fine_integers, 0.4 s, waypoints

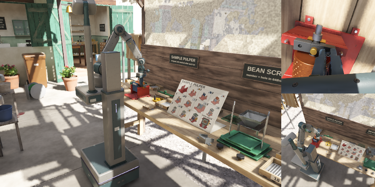R -33 -376 138, 0 0 -100, -34 94 0, 8. Base. Camera -1581 695 652, 78 -54 -31, -57 -82 0
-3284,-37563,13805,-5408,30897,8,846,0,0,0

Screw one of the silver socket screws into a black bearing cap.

-3340,-37677,13697,9883,29761,-29,0,-1,-2,-3
